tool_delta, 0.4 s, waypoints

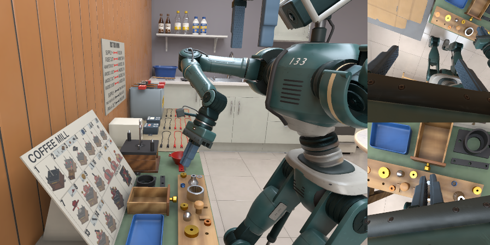R 14 324 719, -41 89 -20, -44 0 90, 7. L 112 -25 451, 0 100 0, -16 0 99, 110. Base. Camera 1224, 1 26 96, 100 -3 0

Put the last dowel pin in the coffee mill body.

R521638454500500501493 L500500501500500500500
